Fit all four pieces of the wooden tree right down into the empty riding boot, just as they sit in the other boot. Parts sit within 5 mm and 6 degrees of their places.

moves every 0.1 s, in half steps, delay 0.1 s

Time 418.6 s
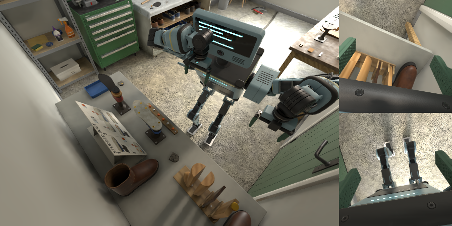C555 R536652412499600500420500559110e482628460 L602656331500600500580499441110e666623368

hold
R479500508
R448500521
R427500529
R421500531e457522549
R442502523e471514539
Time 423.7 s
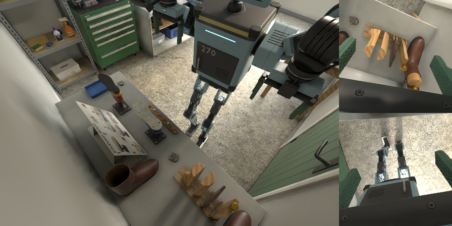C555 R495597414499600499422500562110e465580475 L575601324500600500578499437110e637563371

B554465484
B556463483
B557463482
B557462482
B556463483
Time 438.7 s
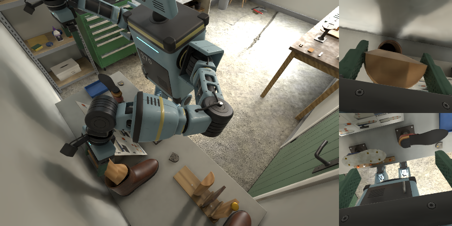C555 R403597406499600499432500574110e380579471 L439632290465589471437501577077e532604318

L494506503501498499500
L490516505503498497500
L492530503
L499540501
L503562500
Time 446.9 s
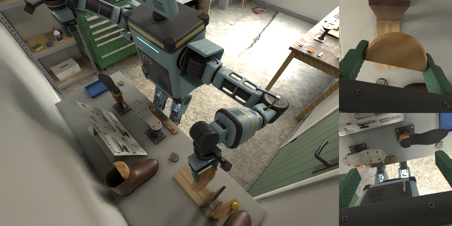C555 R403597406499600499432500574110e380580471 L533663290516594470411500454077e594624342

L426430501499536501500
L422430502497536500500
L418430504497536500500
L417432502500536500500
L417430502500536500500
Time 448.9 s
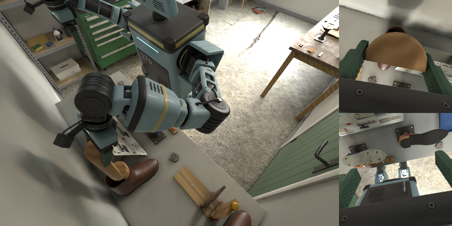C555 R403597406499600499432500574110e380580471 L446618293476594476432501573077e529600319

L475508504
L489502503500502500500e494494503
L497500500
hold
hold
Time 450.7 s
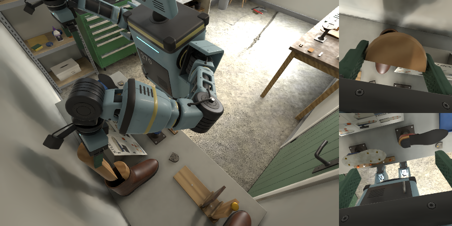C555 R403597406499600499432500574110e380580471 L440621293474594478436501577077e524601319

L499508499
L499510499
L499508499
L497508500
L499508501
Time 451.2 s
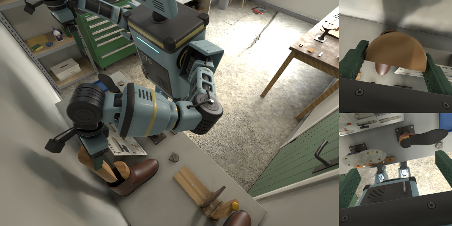C555 R403597406499600499432500574110e380580471 L440624292474594478436501577077e524602319

L501510501
L501508501
L500508500
L500508500
L500510500
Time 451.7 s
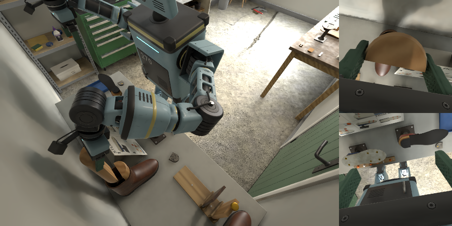C555 R403597406499600499432500574110e380579471 L440627292474594478436501577077e525603318

L501510501
L501508501
L500508500
L500508500
L501510501
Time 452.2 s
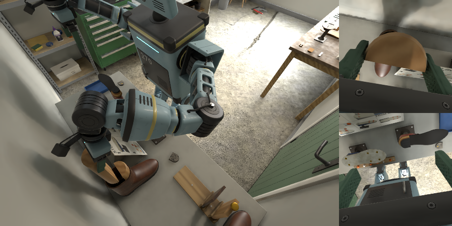C555 R403597406499600499432500574110e380579471 L440630292474594478436501577077e525605318

L501510501
L500510500
L499508501
L499508501
L501508501
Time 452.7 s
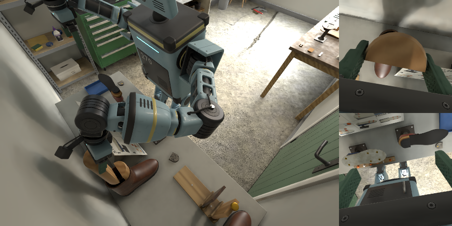C555 R403597406499600499432500574110e380580471 L440633292474594478436501577077e526606317

L501508501
L500508500
L500510500
L500510500
L501508501
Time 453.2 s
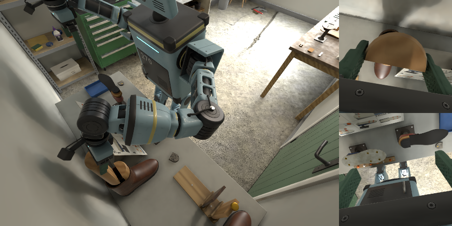C555 R403597406499600499432500574110e380580471 L440636292474594478436501577077e527608317

L501506501
L500504500
L500500500
hold
hold
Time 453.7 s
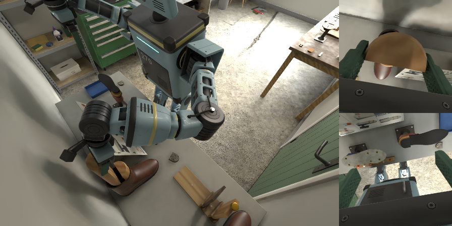C555 R403597406499600499432500574110e380580471 L440638292474594478436501577077e527609317

L501536501
L500576500
L500596500
L500590500
L499588499e508530497
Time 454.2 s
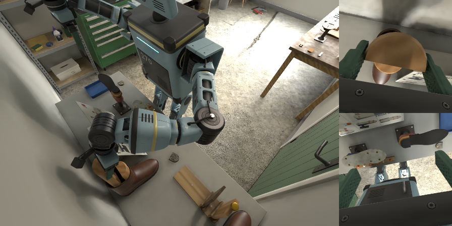C555 R403598406499600499432500574110e380580471 L439655292474594478436501577077e529615316

L497590500499500501500e504530498
L497588497e503534500
L497584497499500501500e500532500
L497572497499500501500
L496548499
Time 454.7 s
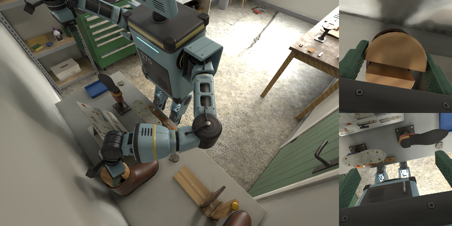C555 R403598406499600499432500574110e380579471 L439679292473593477436501577077e530624316

L496524499
L499516499
hold
L500502500
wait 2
L500498500
hold
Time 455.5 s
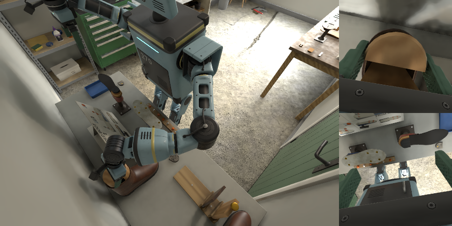C555 R403597406499600499432500574110e380580470 L438685291473593476436501577077e529627316

hold
hold
L500498500
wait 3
L500500500500500500521
hold
hold
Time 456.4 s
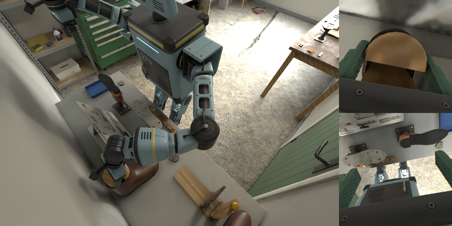C555 R403597406499600499432500574110e380580470 L438685291473593477436501577079e530627316

hold
L500494500
L500472500
L501446499499496501500
L507426498499486501500
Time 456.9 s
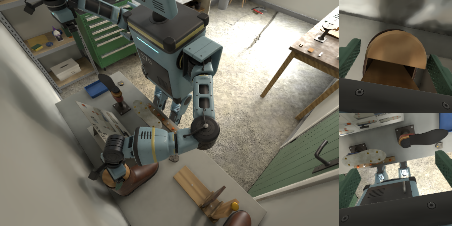C555 R403598406499600499432500574110e380580470 L438682291472593477436501577098e530626316

L518422498499476499500
L541444494499470499500
L562474491497464500500
L580492489497462500500
L589496489497462500500
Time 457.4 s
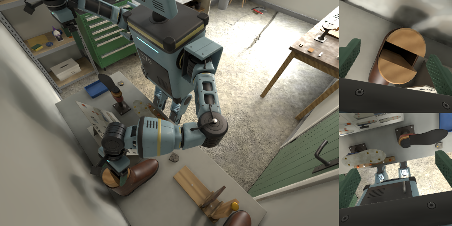C555 R403598406499600499432500574110e380580470 L446667290478593469420502560098e535621316

L591500489497464500500
L593500490497464500500
L594502491499462499500
L593500490499462499500
L593500490497462500500
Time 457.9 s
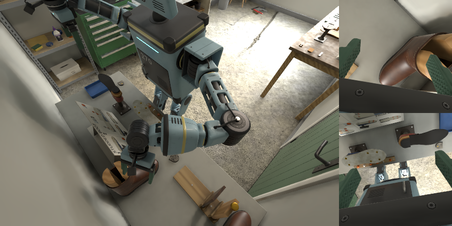C555 R403597406499600499432500574110e380580470 L474667287492591460403502525098e557621319

L592500492497462500500
L594500491499462499500
L594500491499462499500
L593500493497464500500
L593500493497462500500
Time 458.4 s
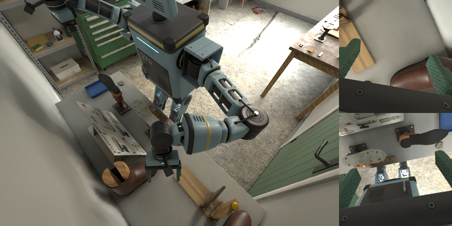C555 R403597406499600499432500574110e380580470 L500666285506590457401502489098e574622326

L593500493499462499500
L594500491499462499500
L593500493496464499500
L593500493496464499500
L593500493497462500500
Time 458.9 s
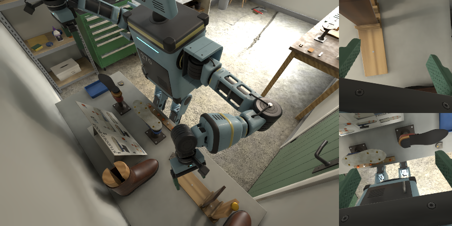C555 R403597406499600499432500574110e380580470 L523666283519589459409501459098e585622333

L589500494497464500500e538504532
L575500495499470499500e530508527
L557500497500476500500
L531500499
L508500500500496500500
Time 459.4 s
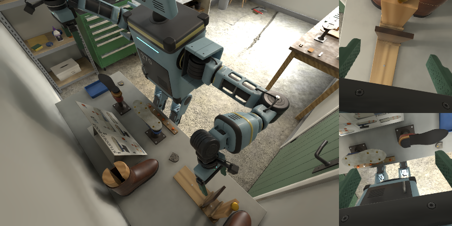C555 R403597406499600499432500574110e380580470 L544666282530589465425499433098e594622341

hold
hold
hold
hold
L499500499
hold
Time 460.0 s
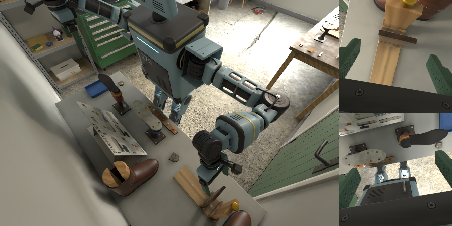C555 R403597406499600499432500574110e380580470 L545666282531589466427499432098e594622342

hold
L501506499
L509532484497502497500
L518560471497504497500
L521568468500504497500
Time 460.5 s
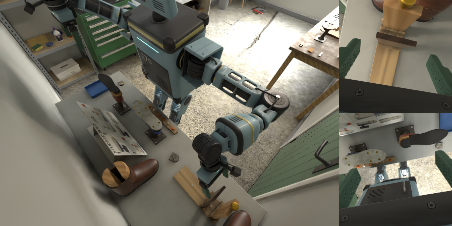C555 R403597406499600499432500574110e380580470 L547673279532588464426500433098e594622342

L521560474499502499460
L512536484497500500460
L504512496500500500460
L500502500500500500460
L500502500500500500490
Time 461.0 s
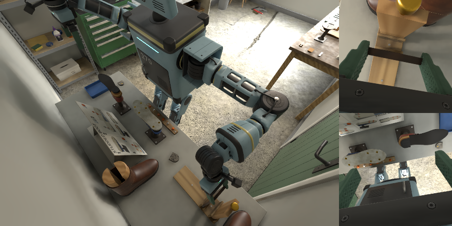C555 R403597406499600499432500574110e380580470 L550682275532587464425500434073e594622341

L500502500500500500490
L500502500500500500490
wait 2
L500474500
L500446500
L500418500
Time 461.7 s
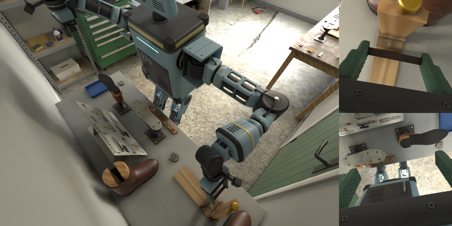C555 R403598406499600499432500574110e380580470 L550680275532587464425500434073e594622342

L499400501500504500500
L497394500500516500500e501502501
L494394497500528500500e503506503
L489398498501534501500
L479404502503536500500
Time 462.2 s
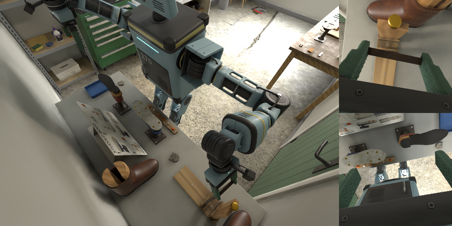C555 R403597406499600499432500574110e380580471 L549651275527588460416500445073e594622342

L459416506501536499500
L441430506500534500500
L428446508500534500500
L420456511500536500500
L411464514500536500500
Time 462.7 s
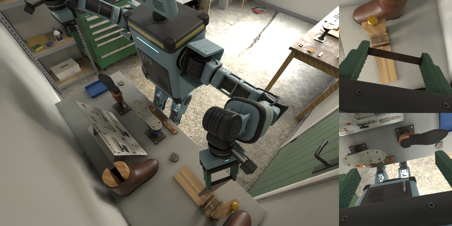C555 R403597406499600499432500574110e380580471 L535631277513588455403502476073e586619335

L402468516501536501500
L397470517503536500500
L396470516501534499500
L396472516500534500500
L397472517501534501500
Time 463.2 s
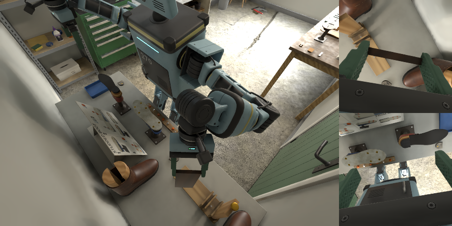C555 R403597406499600499432500574110e380580471 L508623281498589455400502509073e570614325

L397470517501536501500e435472476
L397470517500536500500
L396470519500534500500
L399472519501534501500
L402476519501536501500
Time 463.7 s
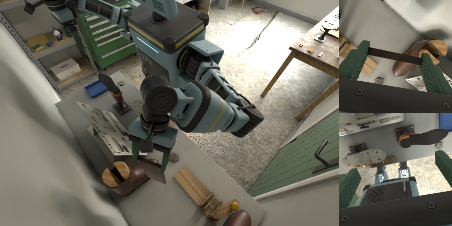C555 R403597406499600499432500574110e380580470 L482616285485590458408502538073e555608319

L405480519501536501500
L409488517500530500500
L412494517500526500500
L413498515501526501500
L416502515503528500500
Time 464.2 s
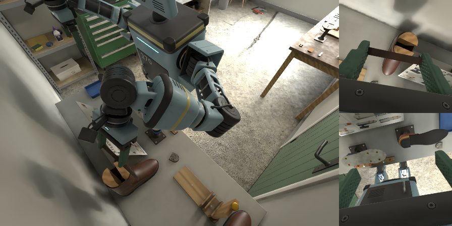C555 R403597406499600499432500574110e380580470 L456611290473590466423502564073e535604317

L431504513500524500500
L452502511500518500500
L473500505
L487500502
L497500500499500501500
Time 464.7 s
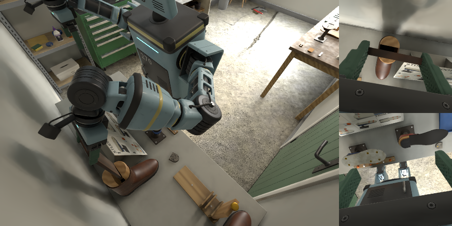C555 R403597406499600499432500574110e380580470 L440612293468591473437501577073e522603318

hold
hold
hold
L499510499501500501500
L497524497
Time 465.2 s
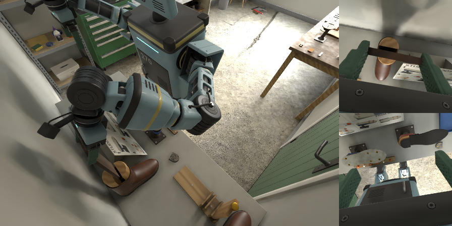C555 R403597406499600499432500574110e380580470 L440612293467590472437501578073e523603318

L497546497
L499562499
L500566500
L501564501
L503574503e524528495
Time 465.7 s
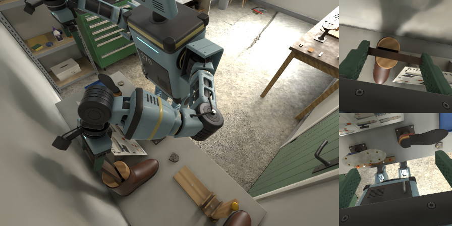C555 R403597406499600499432500574110e380580470 L439628292467590473437500578073e527612316

L503586503
L503592503
L501592501
L501590501
L503590503
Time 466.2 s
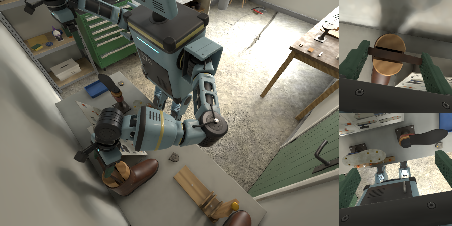C555 R403597406499600499432500574110e380580470 L439651293467590473437500578073e532620315

L503590503
L503590503
L501572501
L501552501
L500530500
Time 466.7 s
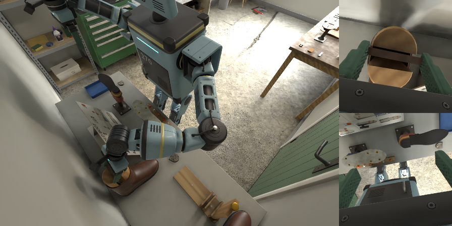C555 R403597406499600499432500574110e380580470 L440674293466590473437500578073e535630316

L500516500
L499506501
hold
hold
hold
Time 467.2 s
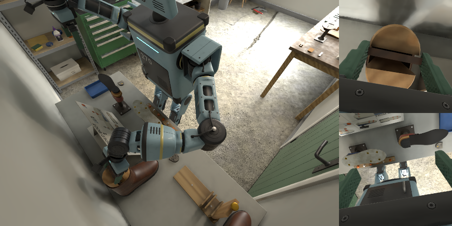C555 R403597406499600499432500574110e380580470 L440676293467590473437500578073e535631316

L500500500500500500521
hold
hold
hold
L503486500
L504460498
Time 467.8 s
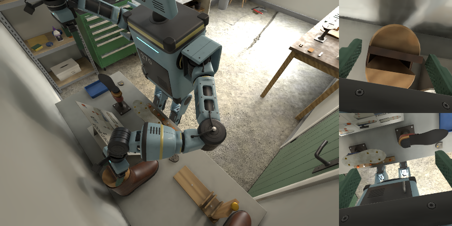C555 R403597406499600499432500574110e380580470 L440676293467590473437500578094e535631316

L521450495501492501464e515474498
L552462488503478500500
L580478481503468500500
L591488477501464499500
L594494477503464497500
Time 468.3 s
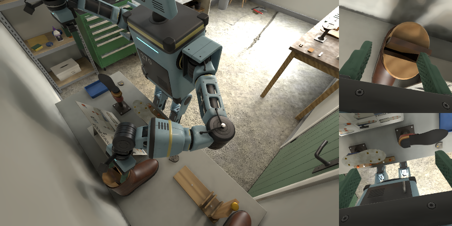C555 R403597406499600499432500574110e380580470 L453667290471591469424499566058e547626317

L592496479504464498500
L594496477503462500500
L594496477501462499500
L594494477501464499500
L595494479503464500500
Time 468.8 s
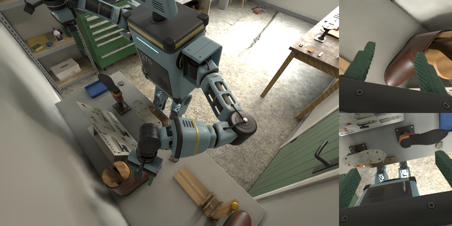C555 R403597406499600499432500574110e380580470 L476666285483591463408498539058e561625320

L594494480504462498500
L593494482504462498500
L594494480501462499500
L595496479501464499500
L594494477503464500500
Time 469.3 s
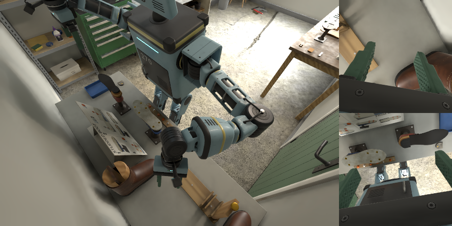C555 R403597406499600499432500574110e380580470 L504664279498592462400498501058e579622329

L594494480503462500500
L593494482503462497500
L593494482503464497500
L594494480503464500500
L594494480503462500500
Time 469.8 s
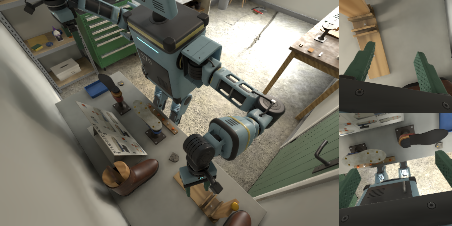C555 R403597406499600499432500574110e380580470 L530662274511593466406499466058e589620337

L593494482503462500500
L593494482501464499500e521502519
L586496483501466499500
L569496487501472499500
L545498492501482499500
